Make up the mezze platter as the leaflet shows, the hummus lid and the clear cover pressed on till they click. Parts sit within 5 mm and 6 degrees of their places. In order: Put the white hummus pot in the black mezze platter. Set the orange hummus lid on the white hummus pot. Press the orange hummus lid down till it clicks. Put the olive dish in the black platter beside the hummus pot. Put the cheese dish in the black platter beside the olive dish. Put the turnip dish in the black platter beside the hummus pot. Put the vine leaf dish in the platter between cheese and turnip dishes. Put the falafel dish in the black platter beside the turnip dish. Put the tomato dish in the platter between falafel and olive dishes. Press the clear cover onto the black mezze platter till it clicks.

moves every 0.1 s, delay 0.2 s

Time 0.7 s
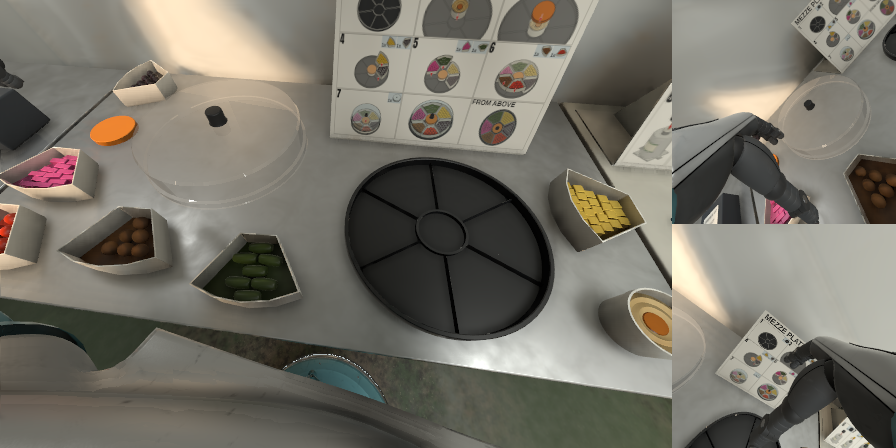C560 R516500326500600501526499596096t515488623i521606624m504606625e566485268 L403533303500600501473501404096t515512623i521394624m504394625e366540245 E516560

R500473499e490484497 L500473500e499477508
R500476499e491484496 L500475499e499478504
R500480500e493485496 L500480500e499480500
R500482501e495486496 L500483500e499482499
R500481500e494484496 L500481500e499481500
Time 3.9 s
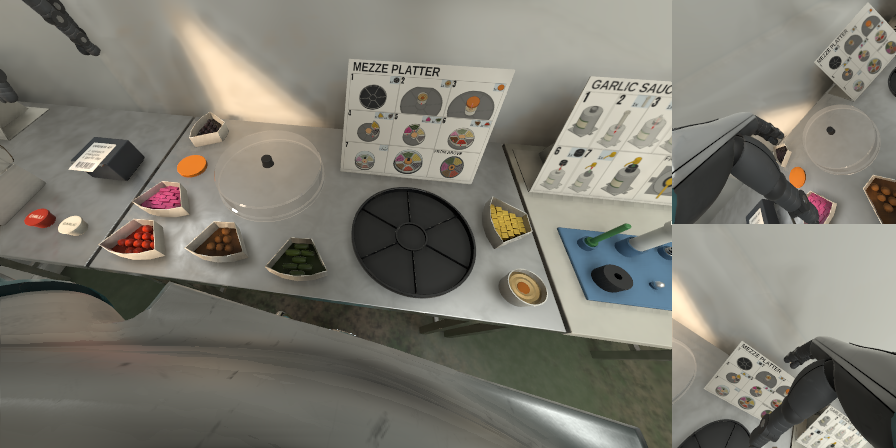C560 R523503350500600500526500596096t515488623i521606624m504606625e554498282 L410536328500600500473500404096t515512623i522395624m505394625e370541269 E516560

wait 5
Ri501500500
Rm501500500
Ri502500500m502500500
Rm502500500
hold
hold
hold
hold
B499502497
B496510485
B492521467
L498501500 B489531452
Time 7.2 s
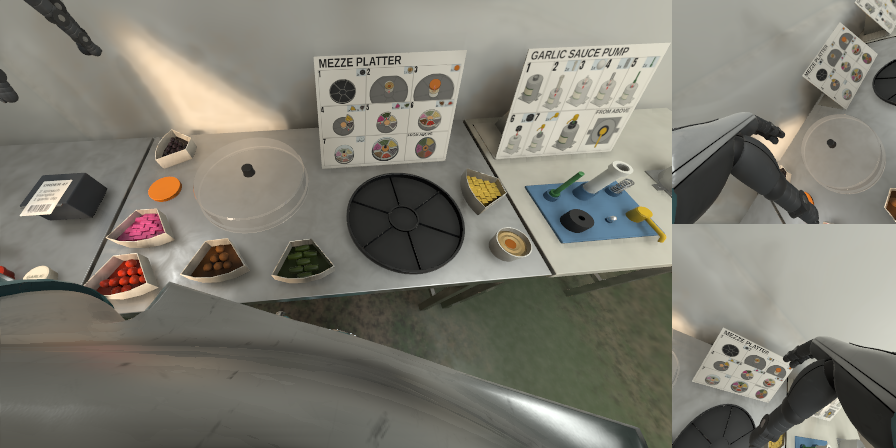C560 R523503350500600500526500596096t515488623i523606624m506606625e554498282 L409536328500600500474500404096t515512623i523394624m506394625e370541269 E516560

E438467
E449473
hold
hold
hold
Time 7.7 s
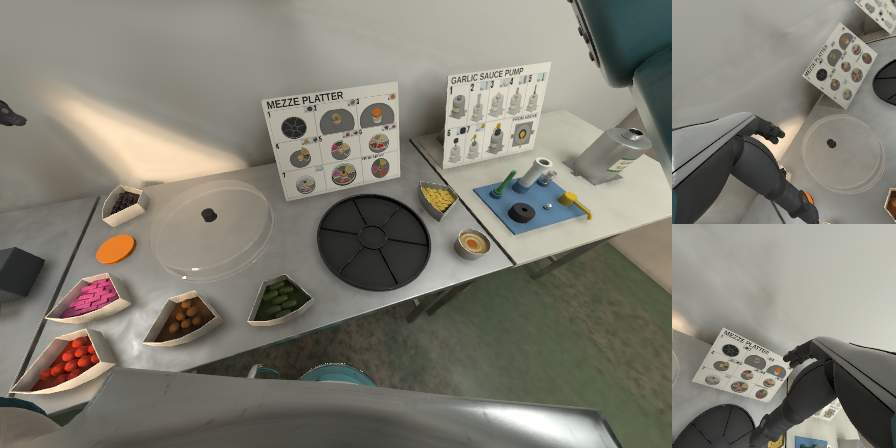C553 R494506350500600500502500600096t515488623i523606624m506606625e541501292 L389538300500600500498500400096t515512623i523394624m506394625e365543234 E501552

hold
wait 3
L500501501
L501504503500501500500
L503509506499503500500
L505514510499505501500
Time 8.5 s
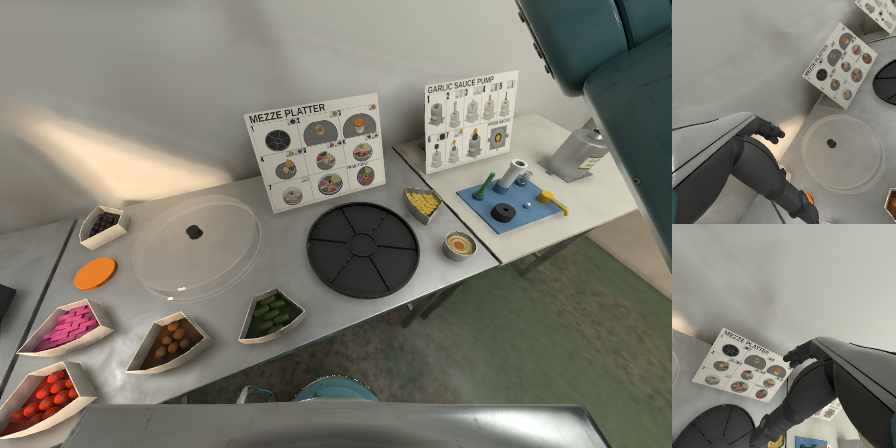C552 R490506350500600500499500600096t515488623i523606624m506606625e539501292 L387539297500600500500500400096t515512623i523394624m506394625e365543230 E500552

L507521513499506501500e501507503
L510527516499508501500e501510503
L513532518499510501500e502511506
L517537518499512501500e502512504
L520541518499513501500e502513504
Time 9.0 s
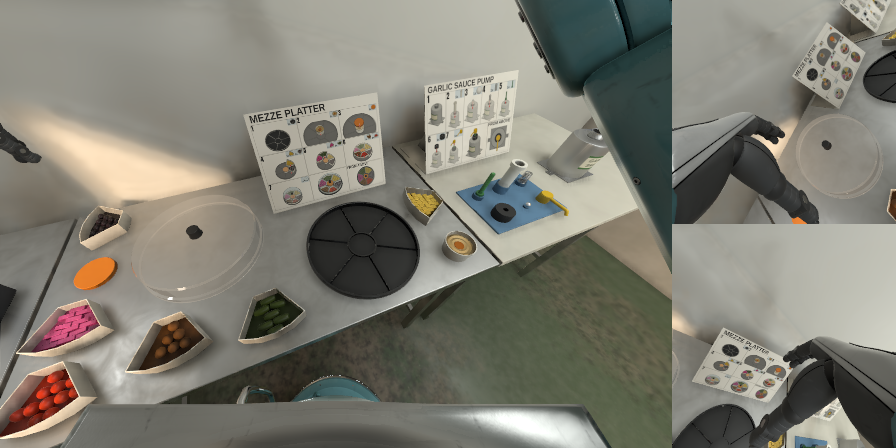C552 R490506349500600500499500600096t515488623i523606624m506606625e539501292 L391549304498600498489497401096t515512623i523394624m506394625e366547231 E500552

L524544517499515501500e503515507
L528545514500516500500e503515505
L531545511500516499500e503515505
L532544507500516499500e504515506
L533541505501516499500e504515506
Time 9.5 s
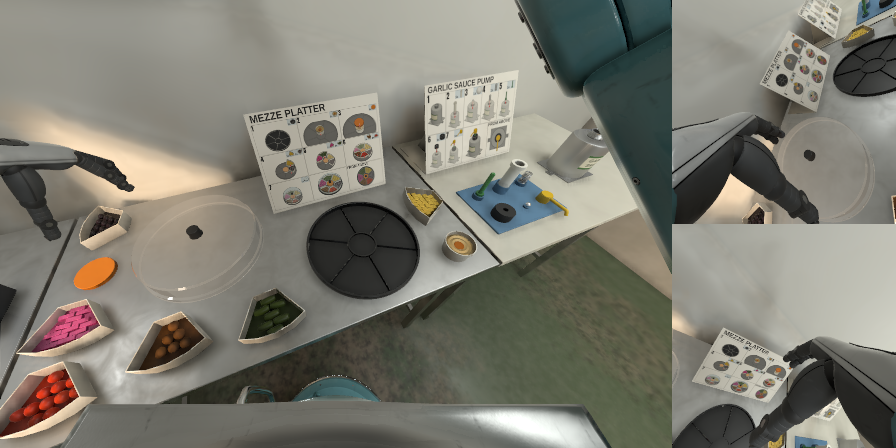C552 R490506350500600500499500600096t515488623i523606624m506606625e539501292 L403572312496600496464495407096t515512623i523394624m506394625e367553234 E500552

L533538502502515498500e504514504
L532534499501513498500e504513505
L528528496501512498500e504510504
L524522496501510498500e502508502
L518517496501508498500e502506502
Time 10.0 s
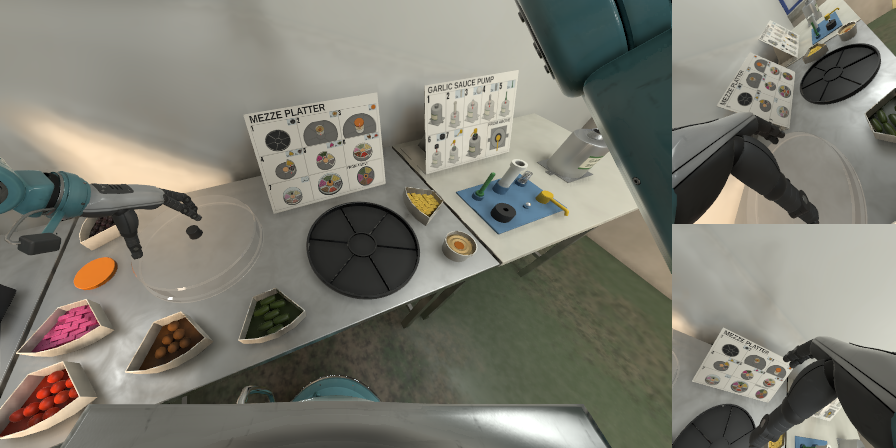C552 R490506349500600500499500600096t515488623i523606624m506606625e539501292 L420592314497600499440497420096t515512623i523394624m506394625e369560237 E500552

L512511497501505498500e501503500
L506505498e501501500
L502502499e501500501
hold
hold
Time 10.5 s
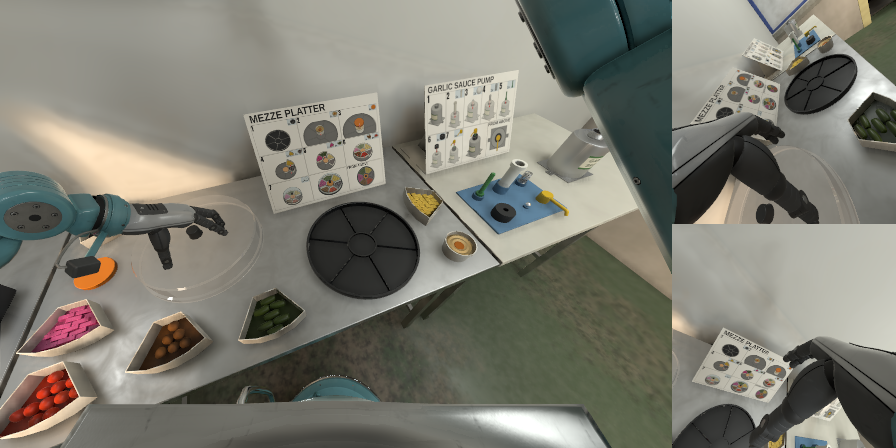C552 R490506349500600500499500600096t515488623i523606624m506606625e539501293 L428598312500600500432500427096t515512623i523394624m506394625e370562238 E500552

hold
R505506503500499500500
R510514507500498500500e520508510
R517525512500497500500e533511514
R522533516500496500500e539515515
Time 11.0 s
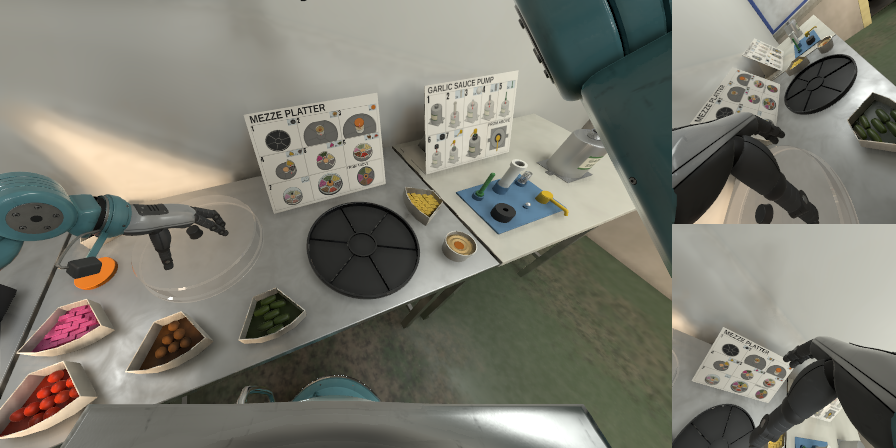C552 R492509351500600500498500600096t515488623i523606624m506606625e543503295 L428599312500600500432500426096t515512623i523394624m506394625e370562238 E500552

R525538518500495500500e539521515
R526539518500494500500
R526539518499494501500
R526539519499494501500
R526539519500495500500
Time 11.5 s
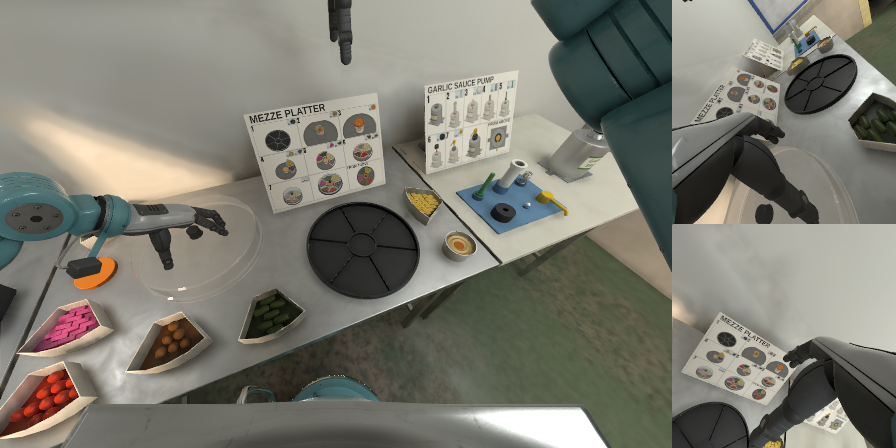C552 R505528360500600500489500599096t515488623i523606624m506606625e562515302 L428599312500600500432500426096t515512623i523394624m506394625e370562238 E500552

R526539518500495500500
R526540518500495500500
R527540517500494500500
R529540513500494500500
R530539508500494500500
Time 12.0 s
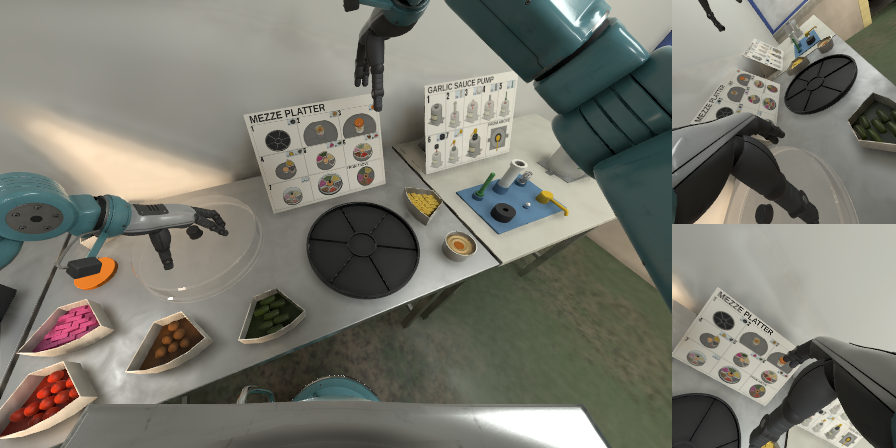C552 R519549370500600499479501598096t515488623i523606624m506606625e576530303 L428599312500600500432500426096t515512623i523394624m506394625e370562238 E500552

R532538501500494500500
R533537494500494500500
R534535487500495500500
R534533482500495500500
R534531479500494500500
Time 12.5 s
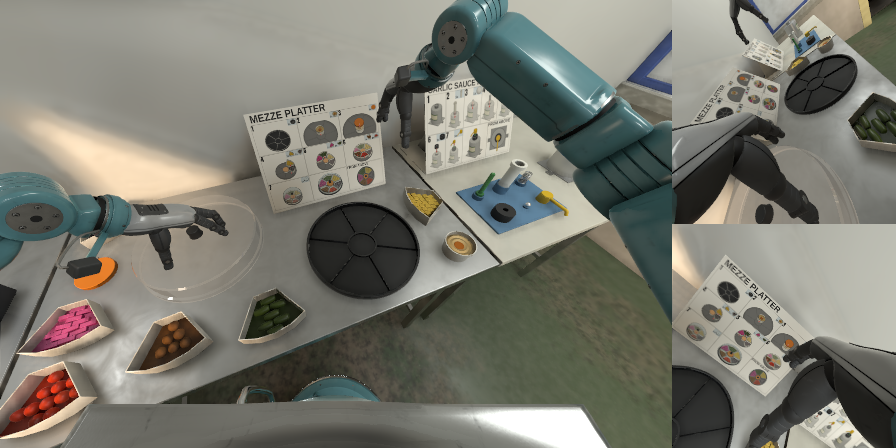C552 R536569369500600500468500595096t515488623i523606624m506606625e593544298 L428599312500600500432500426096t515512623i523394624m506394625e370562238 E500552

R534531478500494500500
R534531478500495500500
R534530478499495500500
R534530478499495500500e531505468
R534531478500494500500e529505466
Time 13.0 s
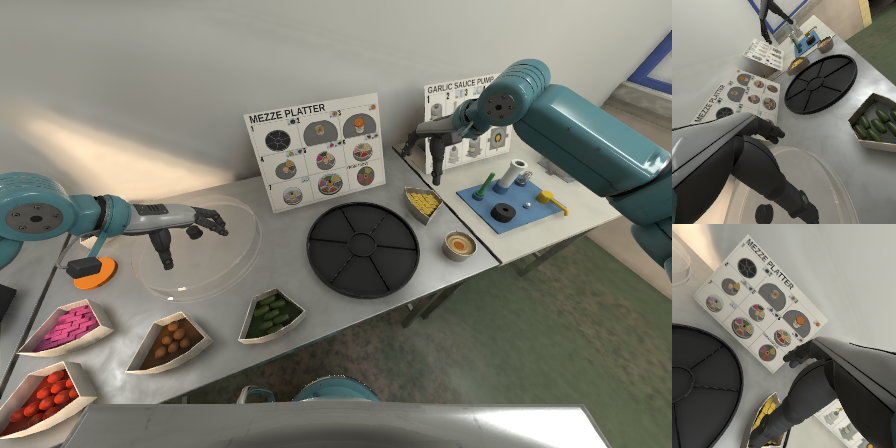C552 R554586358500600500459500591096t515488623i523606624m506606625e612554283 L428599312500600500432500426096t515512623i523394624m506394625e370562238 E500552

R534531477500494500500e525505466
R534531478499495500500e522502467
R534531478499495500500
R534531478500494500500
R534530478500494500500
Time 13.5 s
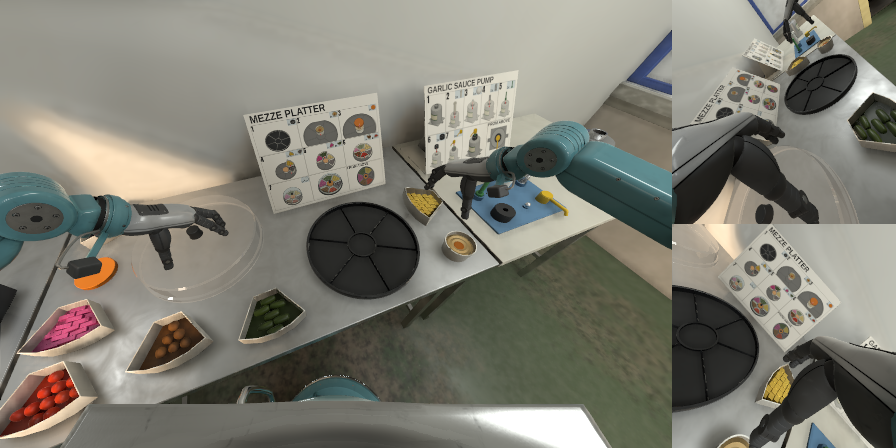C552 R573603346500600500450500587096t515488623i523606624m506606625e625555266 L428599313500600500432500426096t515512623i523394624m506394625e370562238 E500552

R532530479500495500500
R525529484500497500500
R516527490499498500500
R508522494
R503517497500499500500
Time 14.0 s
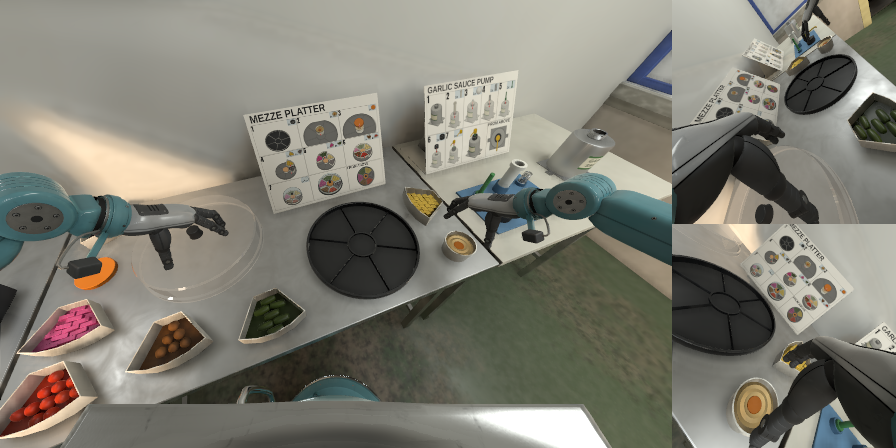C552 R587618337500600500443500582096t515488623i523606624m506606625e631554254 L428599313500600500432500426096t515512623i523394624m506394625e370562238 E500552

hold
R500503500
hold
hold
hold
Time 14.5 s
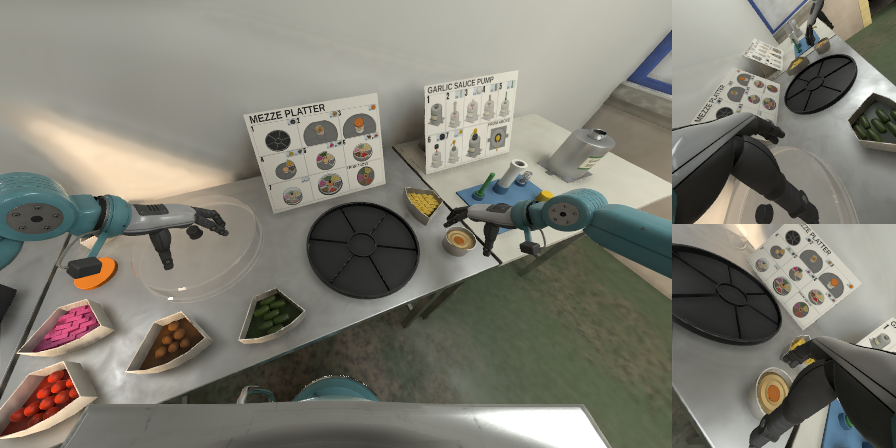C552 R588622336500600500442500582096t515488623i523606624m506606625e630556254 L428599312500600500432500426096t515512623i523394624m506394625e370562238 E500552

R502499508
R505499516
R507500523 L500500501
R507500525
R506500521
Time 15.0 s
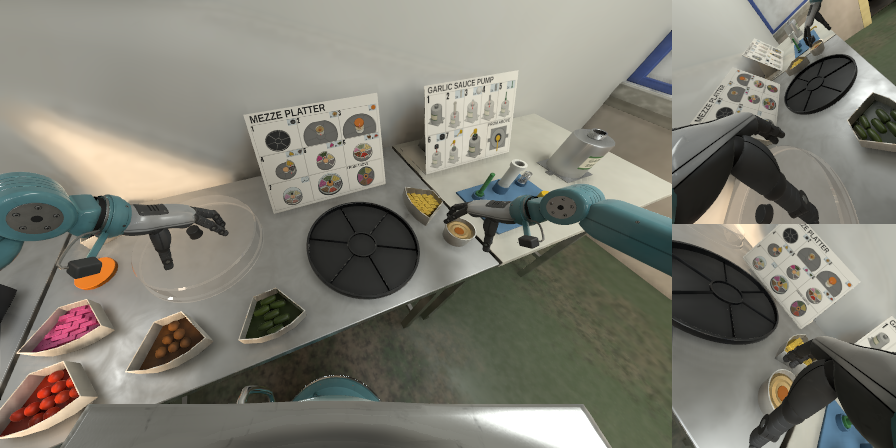C552 R590622342500600500442500582096t515488623i523606624m506606625e628558258 L428599313500600500432500426096t515512623i523394624m506394625e370562238 E500552

R504500515
R502499508
hold
hold
hold
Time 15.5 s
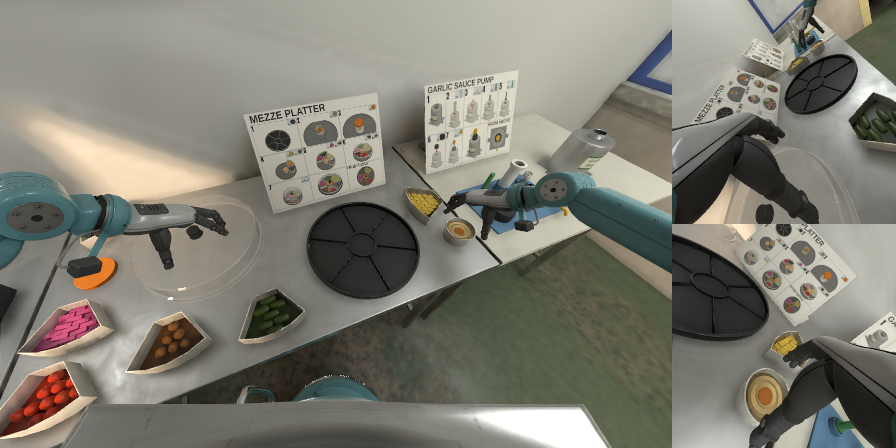C552 R591622349500600500442500582096t515488623i523606624m506606625e625560263 L428599313500600500432500426096t515512623i523394624m506394625e370562238 E500552

R501508501
R502515502
R501519501
R501519500
R501517500
R500513500
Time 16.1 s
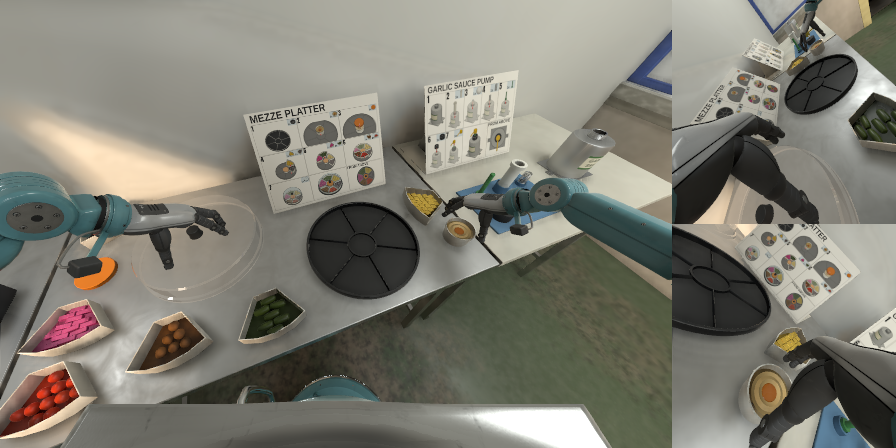C552 R592628349500600500442500582096t515488623i523606624m506606625e624563263 L428599313500600500432500426096t515512623i523394624m506394625e370562238 E500552

R500507500
hold
hold
hold
Rt500504501i501492501m500495500
hold
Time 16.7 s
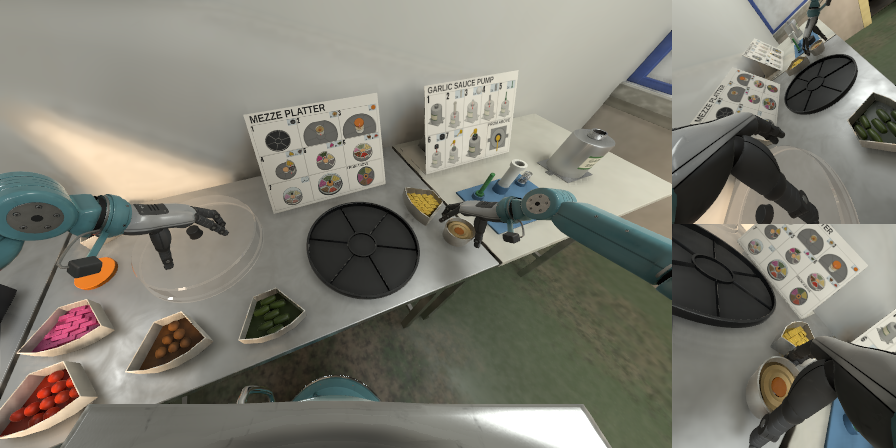C552 R592633349500600500443500582096t515488623i523606624m506606625e623565264 L428599313500600500432500426096t515512623i523394624m506394625e370562238 E500552

Rt500504501i500493501m500495500
Rt500507501i500495500m500495500
Rt500506500i500495500m500495500
Rt500505500m500495500
Rt500503500i500501500m500495500
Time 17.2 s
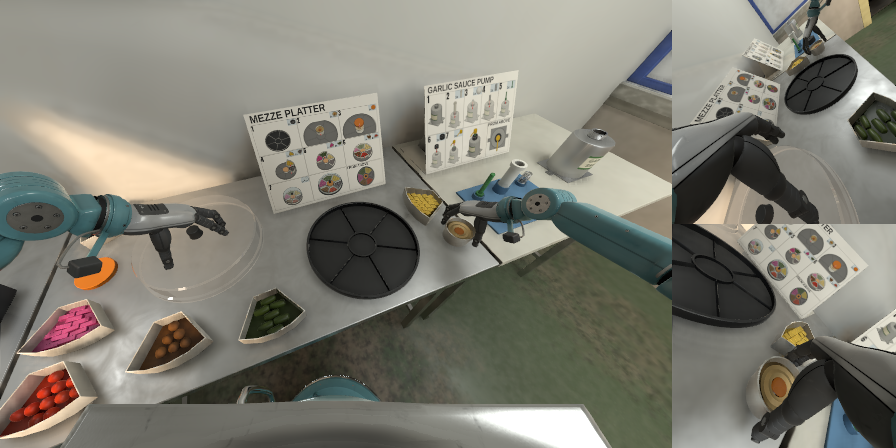C552 R592633349500600500443500582085t515496625i524594625m506598625e623565264 L428599313500600500432500426096t515512623i523394624m506394625e370562238 E500552

Rt500505500m500495500
Rm500495500
Rt500499500i500501500m500495500
Rt500502500i500499500m500499500
Rt500509501i500495501m500496500
